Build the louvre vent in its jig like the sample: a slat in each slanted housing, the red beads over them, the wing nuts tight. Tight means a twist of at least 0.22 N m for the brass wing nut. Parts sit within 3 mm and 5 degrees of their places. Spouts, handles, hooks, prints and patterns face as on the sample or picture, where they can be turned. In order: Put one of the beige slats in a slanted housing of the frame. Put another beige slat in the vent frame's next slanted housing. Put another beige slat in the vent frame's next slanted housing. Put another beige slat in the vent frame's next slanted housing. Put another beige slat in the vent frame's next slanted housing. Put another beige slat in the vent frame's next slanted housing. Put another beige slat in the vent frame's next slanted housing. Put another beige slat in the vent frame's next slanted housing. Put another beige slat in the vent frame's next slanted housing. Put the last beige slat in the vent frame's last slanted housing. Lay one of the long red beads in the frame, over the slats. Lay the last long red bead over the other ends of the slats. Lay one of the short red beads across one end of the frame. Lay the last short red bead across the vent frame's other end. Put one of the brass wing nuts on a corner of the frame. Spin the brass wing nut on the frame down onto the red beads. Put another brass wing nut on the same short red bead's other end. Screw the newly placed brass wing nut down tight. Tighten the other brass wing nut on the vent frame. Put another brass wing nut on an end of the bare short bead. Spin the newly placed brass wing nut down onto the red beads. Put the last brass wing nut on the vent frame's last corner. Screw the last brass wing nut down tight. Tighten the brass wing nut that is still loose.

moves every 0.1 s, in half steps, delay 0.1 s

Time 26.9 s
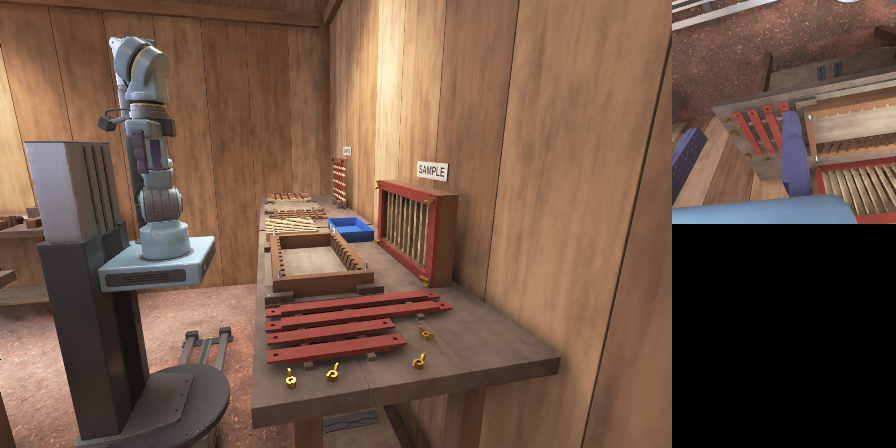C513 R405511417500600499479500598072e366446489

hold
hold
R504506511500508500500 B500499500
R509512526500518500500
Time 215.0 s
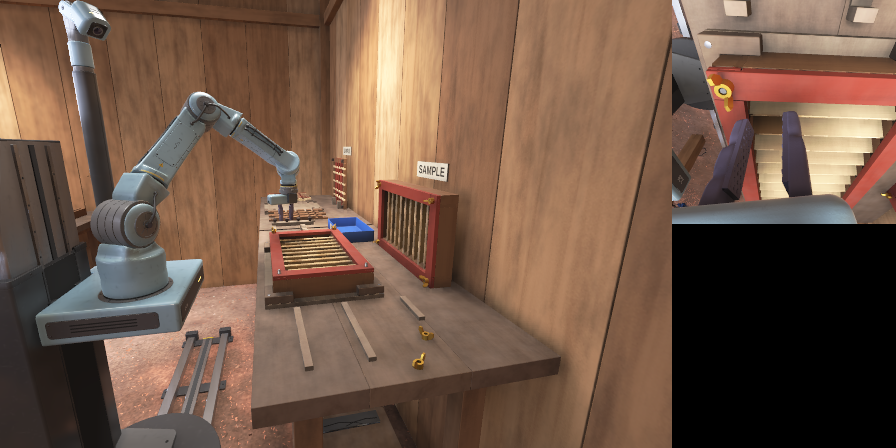C513 R457566543500600500585500552027e396474507

R542504511500432500500
R542504513500432500500e542518498
R542504513500432500500
R541504514500434500500
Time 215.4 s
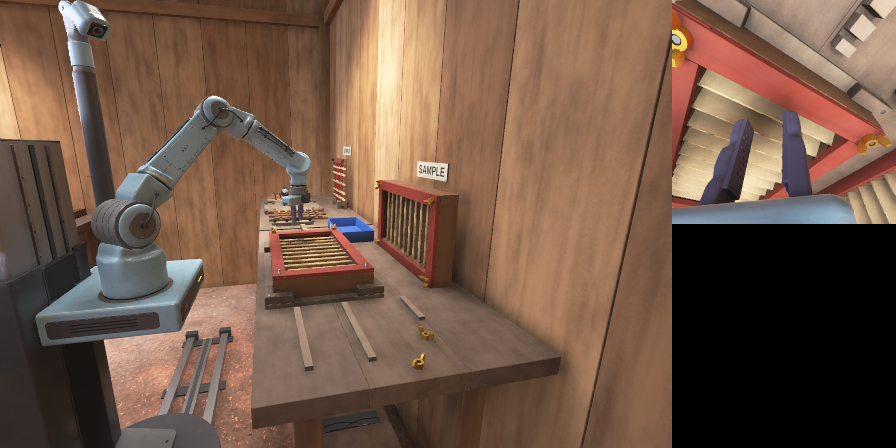C513 R468567546500600500542500591027e409478506

R542504511500434500500
R542504511500432500500
R542504511502432499500
R542504511502434499500
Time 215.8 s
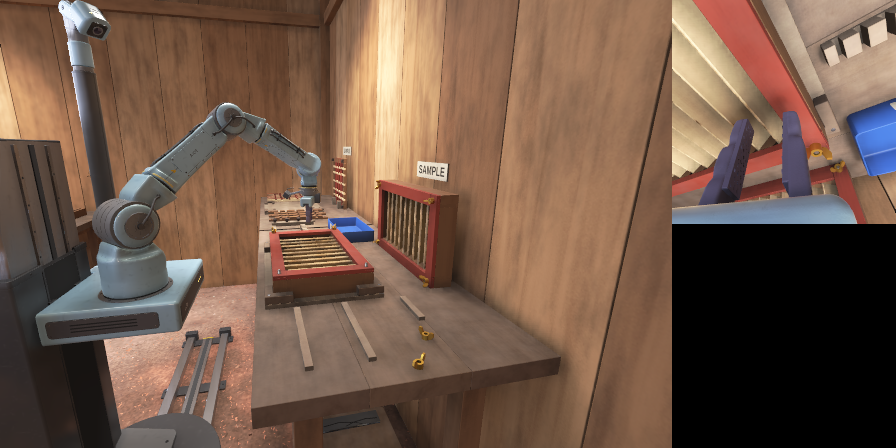C513 R476567548500600499499501600027e416481505

R542504513500432500500
R542504513500432500500
R542504513500432500500
R542504511500432500500
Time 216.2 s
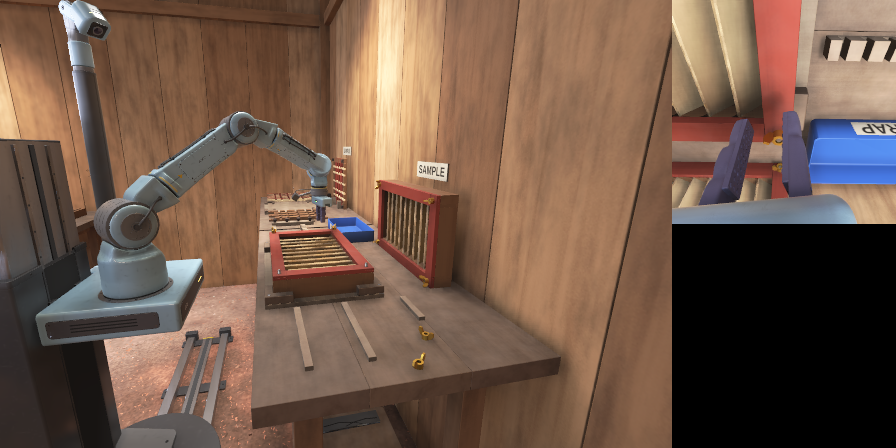C513 R485568551500600500450500587027e426487503

R542504511502436499500
R537502510502442499500
R529502509500454500500
R515504506500474500500
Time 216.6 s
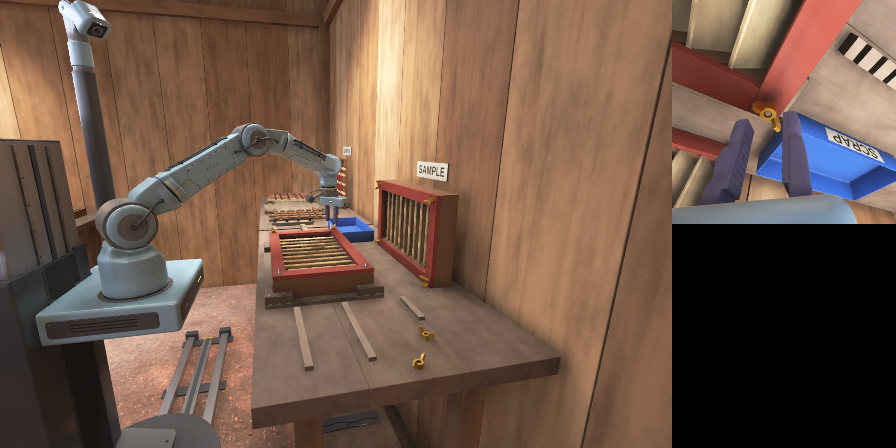C513 R494569553500600500416500554027e434495501

hold
hold
hold
R500508500500502500500
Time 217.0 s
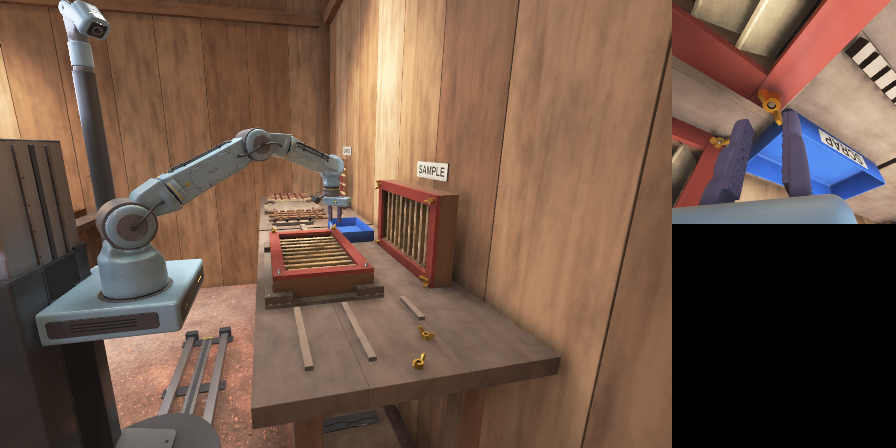C513 R496569554500600500410500544027e436498502

R500518500500504500500
R501528502500508500500
R503532501500510500500
R504526499
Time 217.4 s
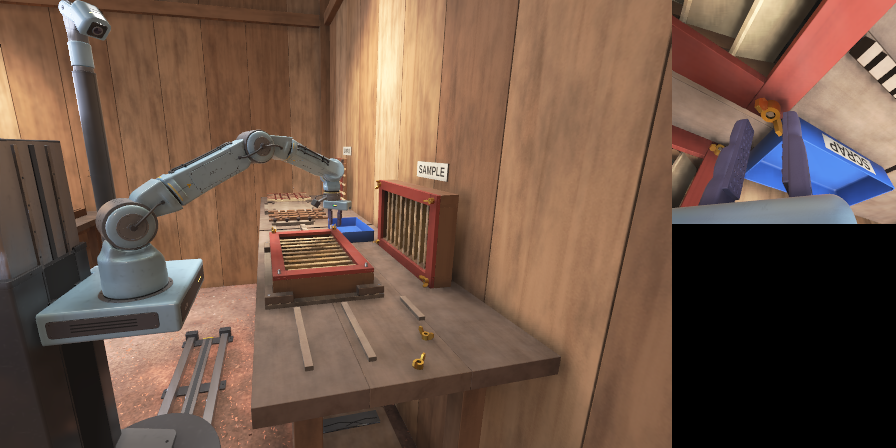C513 R496574554500600500412500548027e437499502

R505520496500504500500
hold
R502502499500500500473
hold
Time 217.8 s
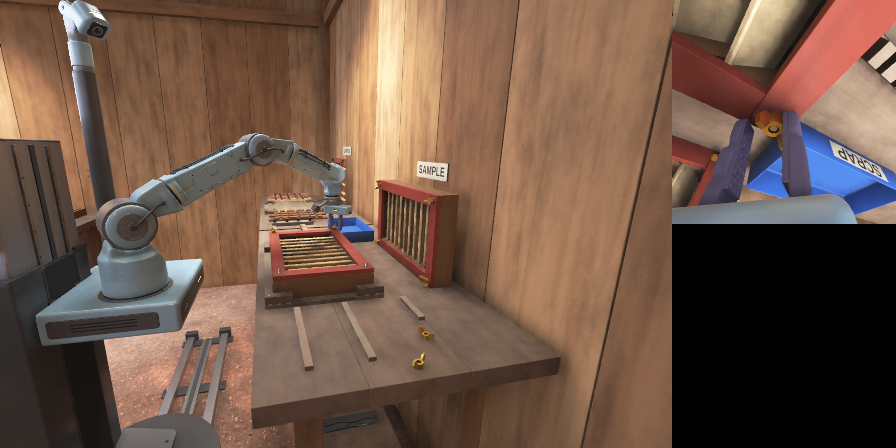C513 R497577553500600500413500550027e438501503

hold
R500500500
R500500500499506498500
R501500502499536498500
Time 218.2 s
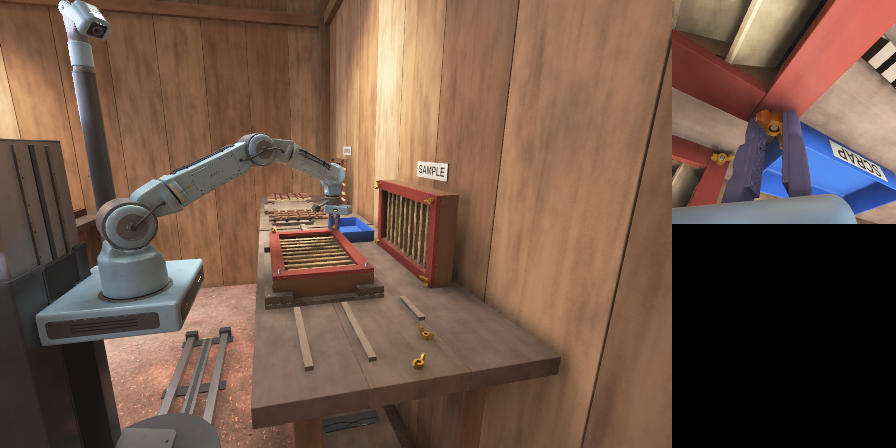C513 R497577553500600500413500550015e438501503

R503500503500566500500
R504500505500580500500
R506500504500584500500
R505500502500584500500
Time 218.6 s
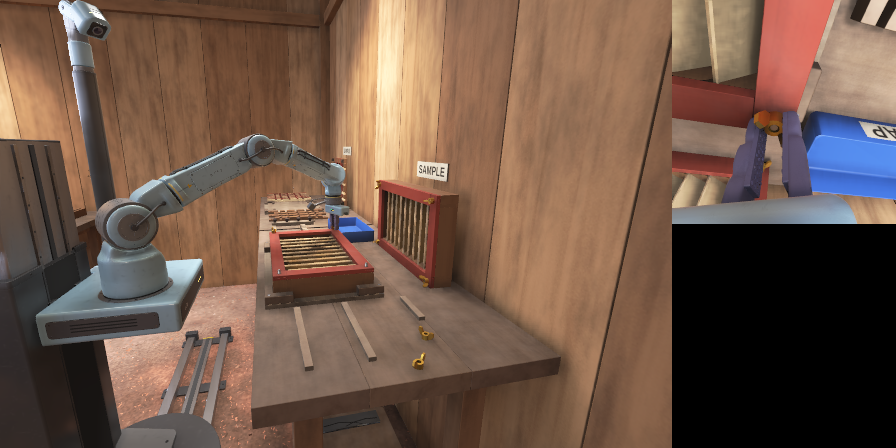C513 R498577554501600500447501585015e436503505

R504500501500580500500
R504500501500568500500
R504500499500552500500
R502500499500530500500
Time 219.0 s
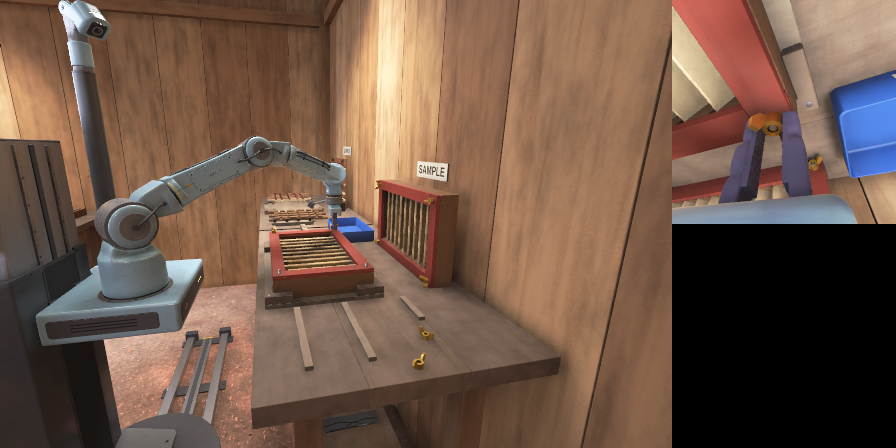C513 R498577554501600500496500600017e435505508

R502500499
hold
hold
R502500499500504500513
hold
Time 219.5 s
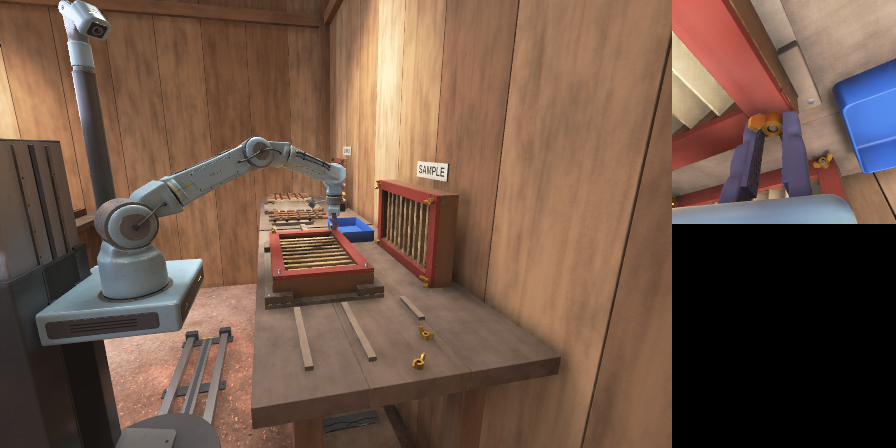C513 R498577554501600500503500600017e434505508

hold
hold
R502494499
R503484501
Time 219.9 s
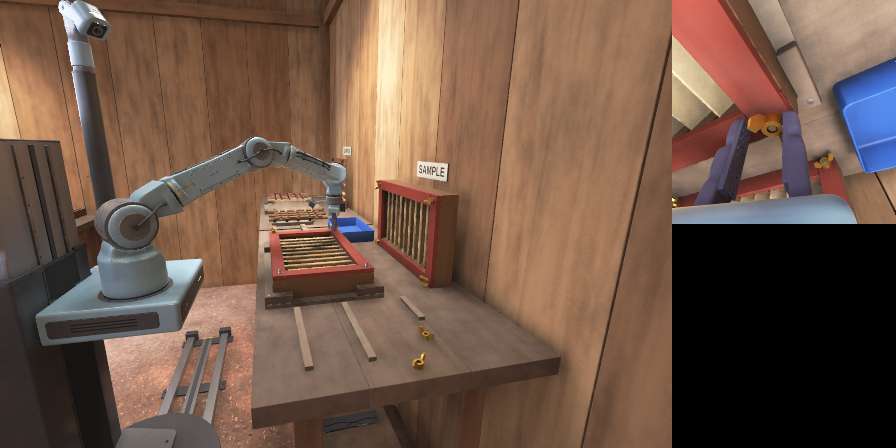C513 R498577555500600500505500600030e434505508

R503466501
R501448502
R499446503
R499460503
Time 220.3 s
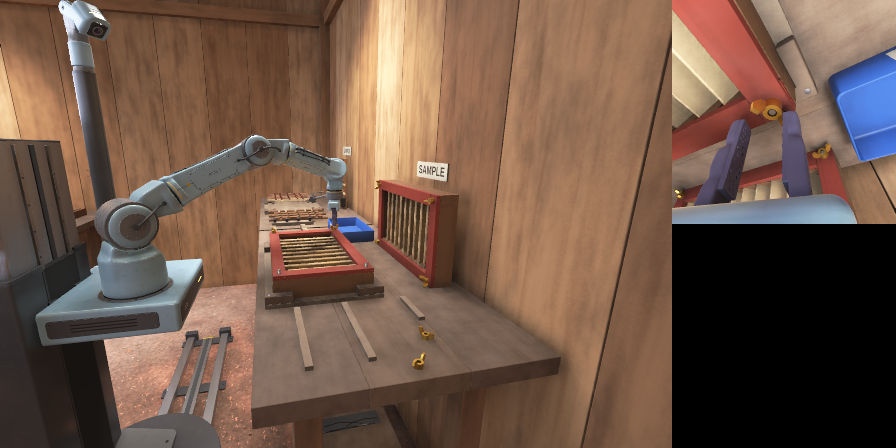C513 R499570555501600499505500600030e434503507

R500480500
R500492500
hold
hold
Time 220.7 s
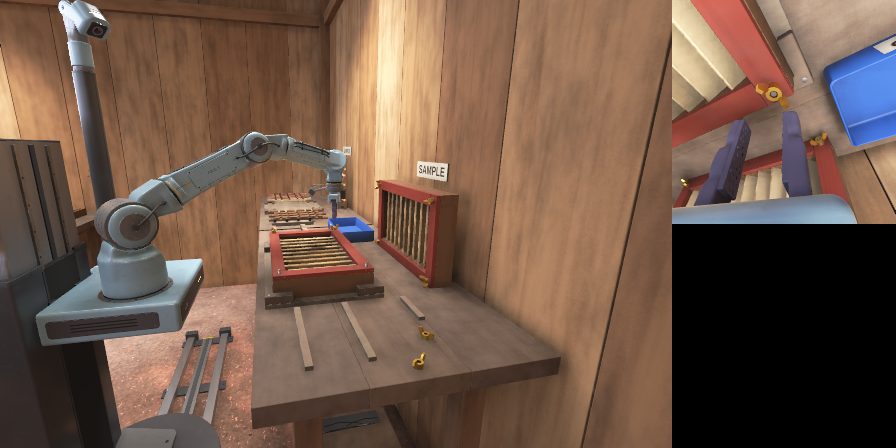C513 R499565555501600499505500600030e434502507

hold
B500491500
B500476500
B500463500
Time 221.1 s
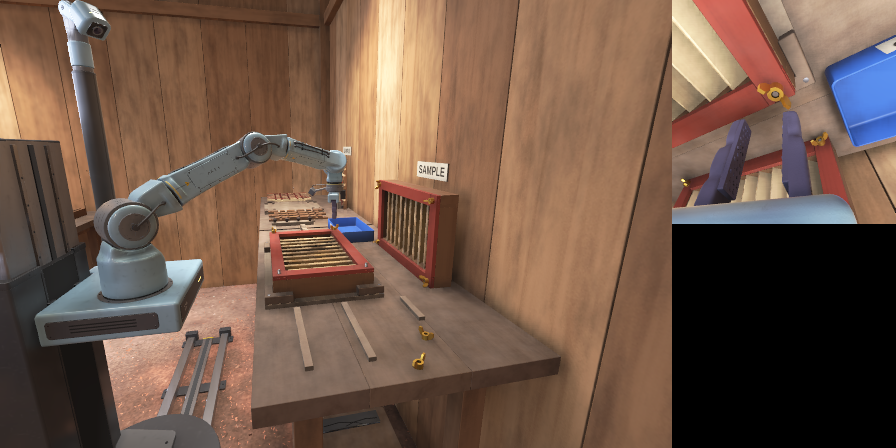C513 R499565553501600499505501600030e434502506

B500459500
B500465500
B500479500
hold
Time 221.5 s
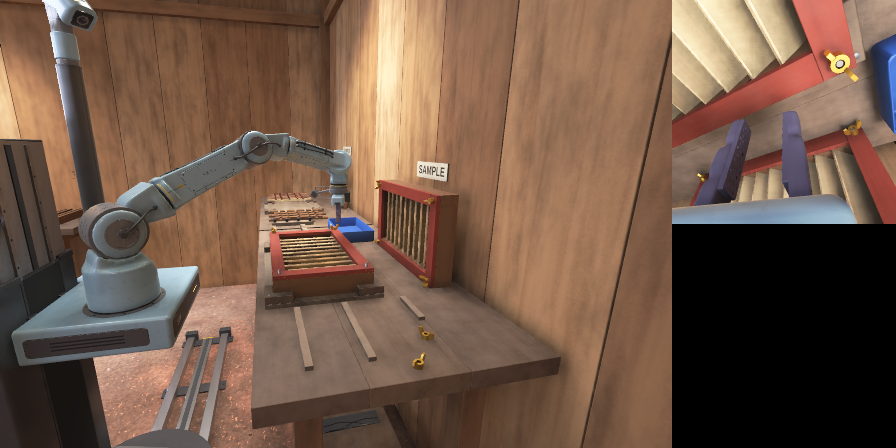C513 R503565537501600500505500600030e437502490

R498500505500500500500
hold
hold
hold
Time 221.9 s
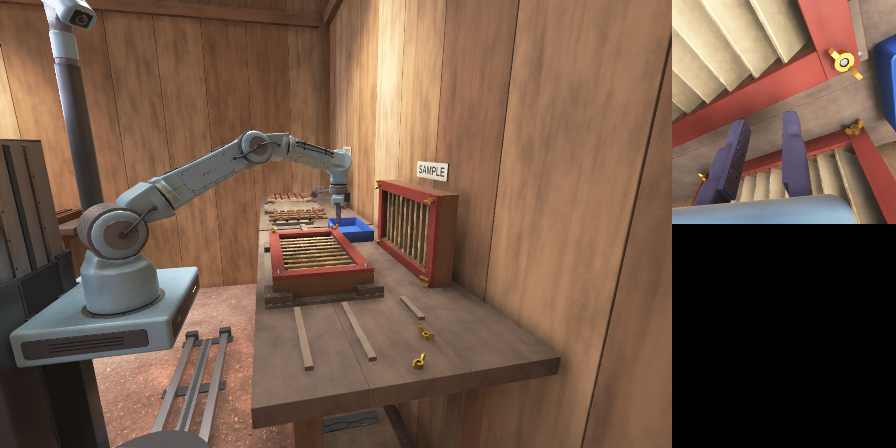C513 R502564537501600500505500600030e437501489

hold
R505500484500504500500
R513502464500508500500
R522502440500512500500
R527504423500514500500
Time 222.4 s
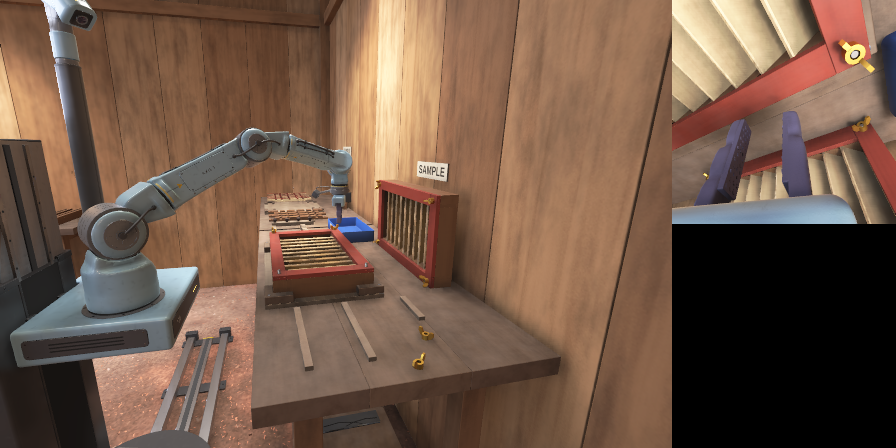C513 R504565533501600500508500600030e438499487

R532502409500516500500
R535504399500520500500
R536504395500522500500
R537504392500520500500
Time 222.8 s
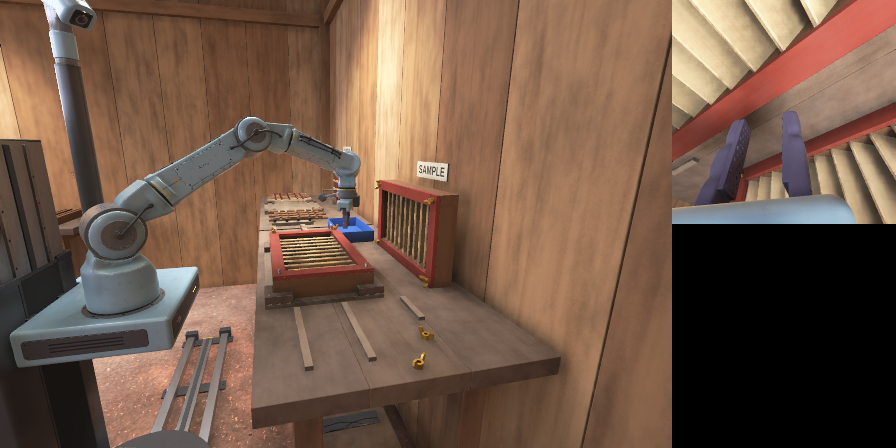C513 R510566514500600500520500598030e440492479

R536504395500520500500
R537504397498520501497
R536504395498520501497
R537506397500520500500
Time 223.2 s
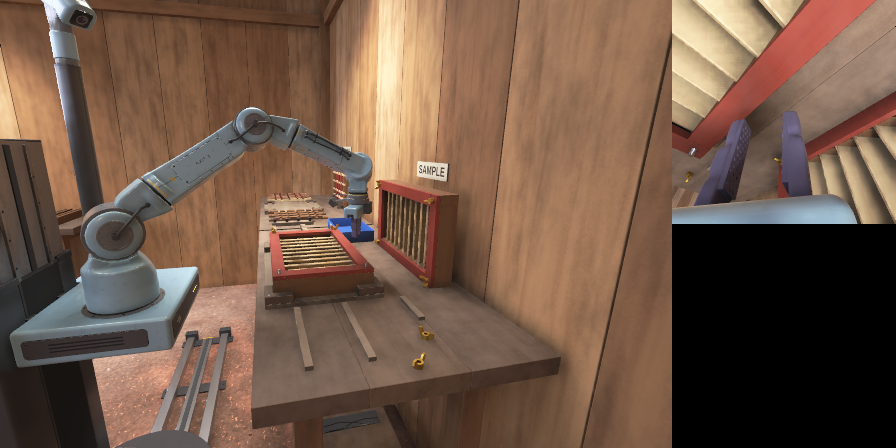C513 R518566491500600500535500594030e445488468

R536504395500522500500
R538504394500522500500
R537504397500520500500
R537504397500520500500
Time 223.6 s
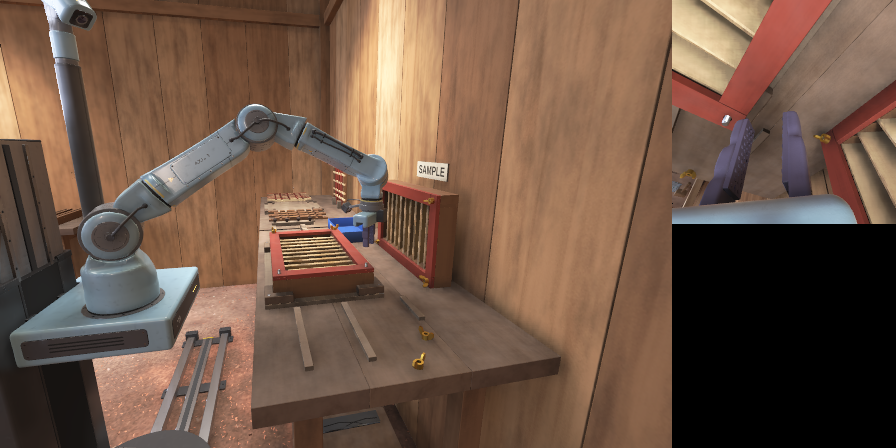C513 R526567468500600500550500587027e450488458

R538506394500520500500
R538506394500520500500
R538504396499520498500
R537504397499520498500
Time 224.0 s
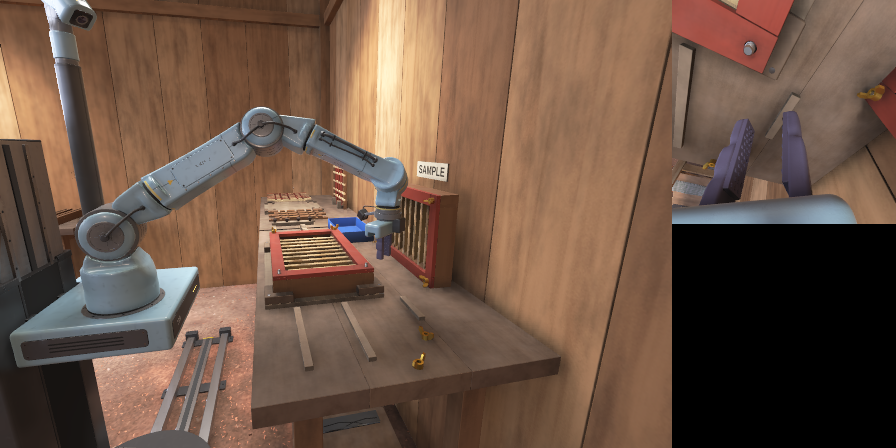C513 R536569442500600500564500577027e459493444

R536508395500522500500
R536514395500520500500
R535528399500520500500
R532544409500518500500
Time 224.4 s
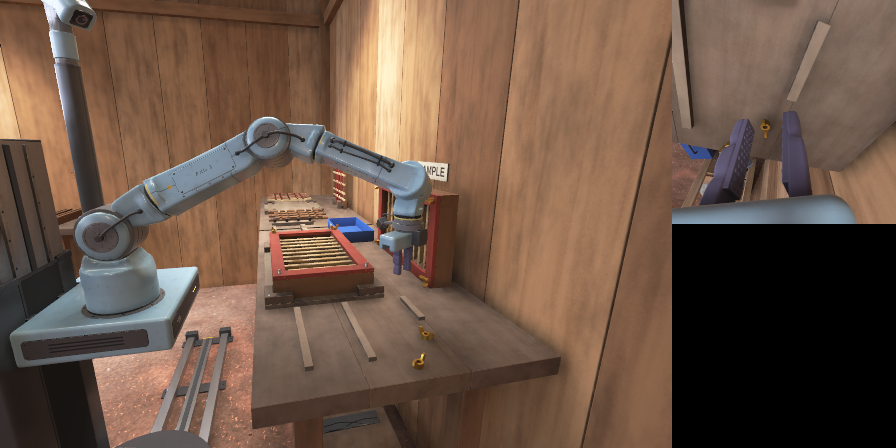C513 R542570421500600500574500567027e464499434

R530554416500516500500
R527554425500514500500
R518540447500510500500
R511526469499508498500
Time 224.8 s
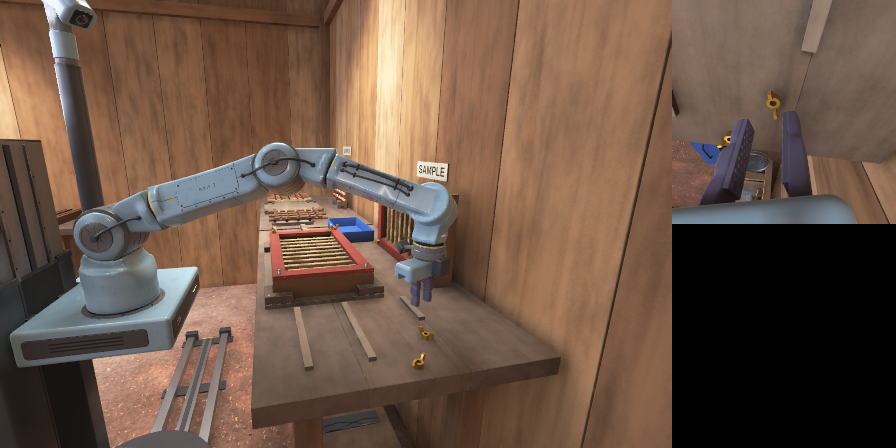C513 R549582401500600500582500557027e472516419

R506510487
hold
hold
hold
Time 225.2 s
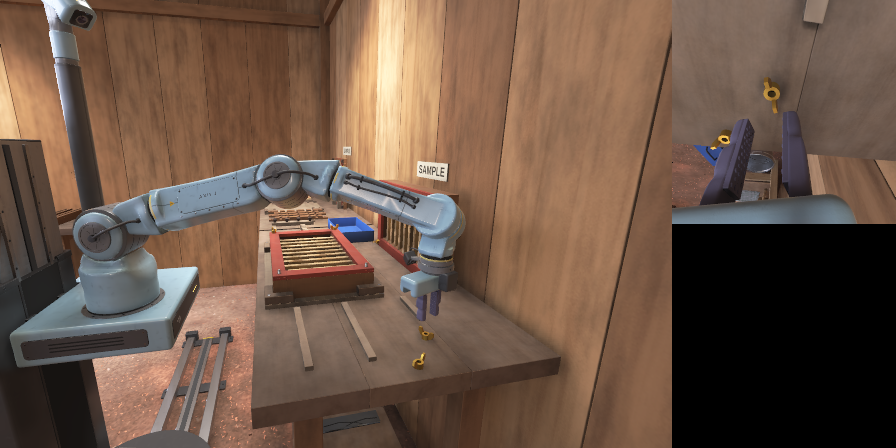C513 R550584398500600500584500555027e472518418

R500508500
R498520501
R498532501
R501538502
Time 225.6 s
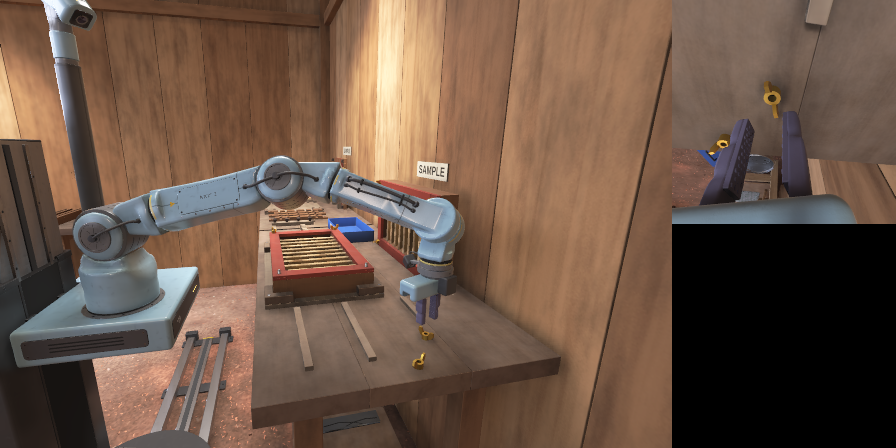C513 R550587398500600499584500555027e473518418

R500540500
R499536498
R497526497
R495516498
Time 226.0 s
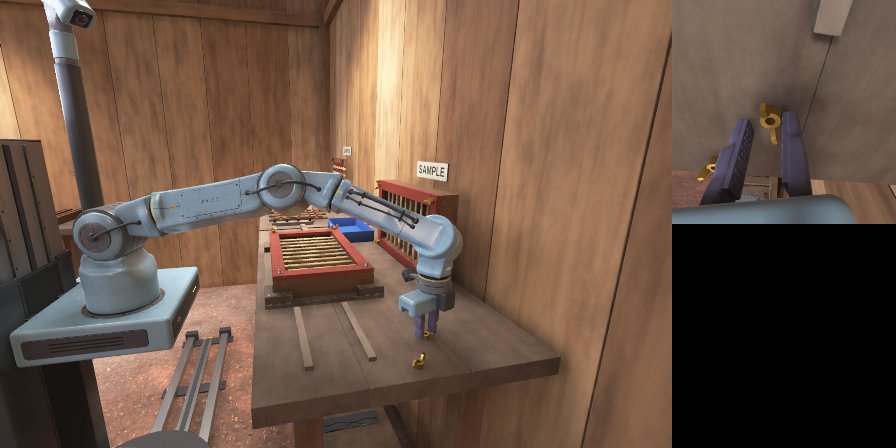C513 R550595398500600500584500555027e473522418

R495508498
hold
hold
R500498500
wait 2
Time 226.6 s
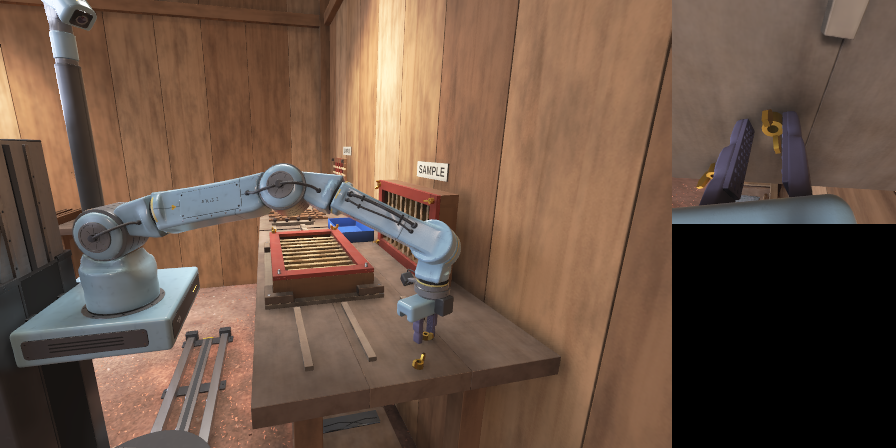C513 R549597398501600500584500555027e474522418

R500500500501502502473
hold
R500500500500500500500
hold
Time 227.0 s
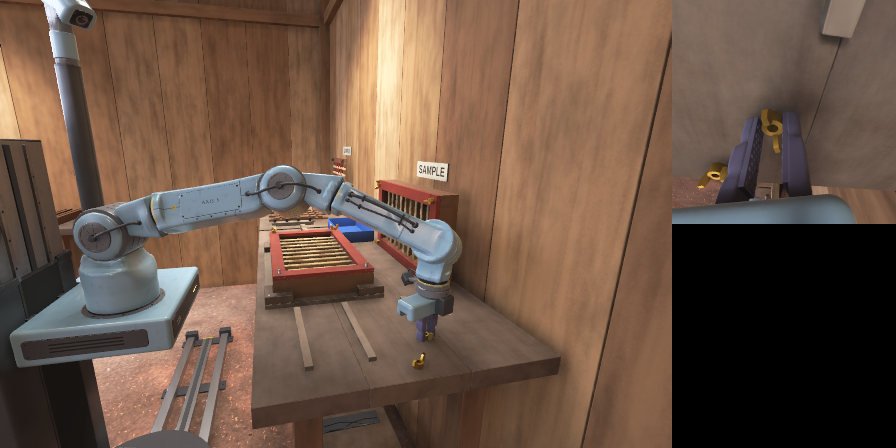C513 R549597398500600500584500554016e474523418

hold
hold
R500494500
R500482500
R499458503
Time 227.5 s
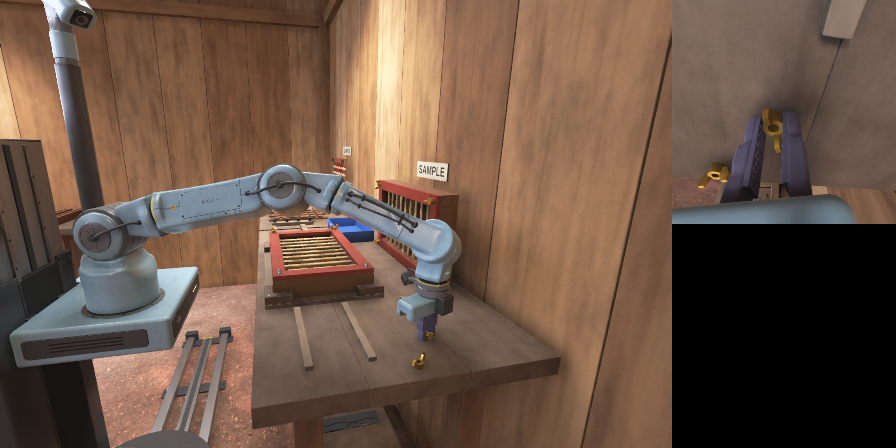C513 R549596398500600500584500554016e473522418

R496434508
R491416518
R483408531
R475414551e471426546
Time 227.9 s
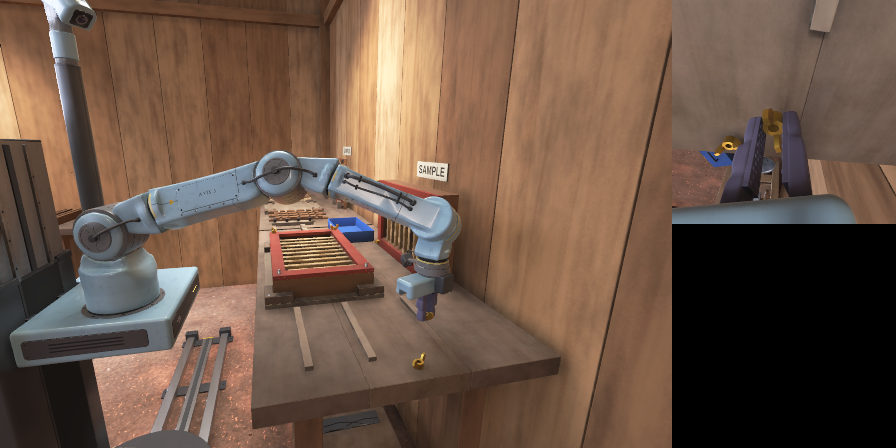C513 R548583400500600500584500554016e471514420

R468432566e466430560
R462456581
R456480589
R454494594
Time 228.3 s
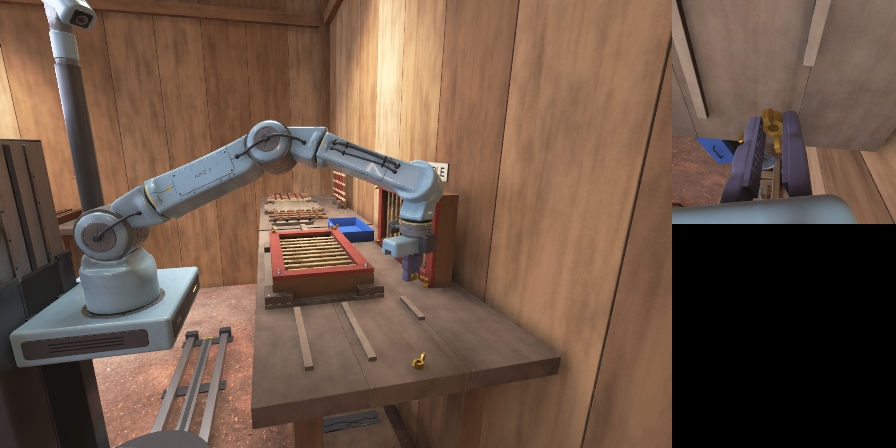C513 R542568414500600500584500554016e464498432

R454500594
R453500592
R456502589
R459506584
